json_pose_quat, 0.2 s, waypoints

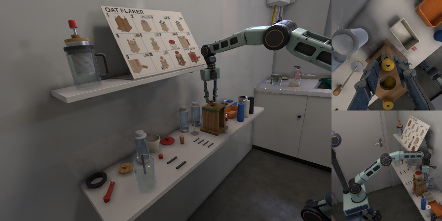R 685 -58 183, -1 -1 -100, -49 -87 2, 35. Base. Camera 136 790 480, 71 -62 -33, -68 -73 -11
{"arm": {"position": [0.685, -0.058, 0.183], "rotation": [0.007, 0.968, -0.253, -0.005], "gripper": 0.035}, "base": [0.000, 0.000, 0.000]}

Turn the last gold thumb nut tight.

{"arm": {"position": [0.685, -0.057, 0.183], "rotation": [0.006, 0.970, -0.243, -0.005]}, "base": [0.000, -0.001, 0.000]}
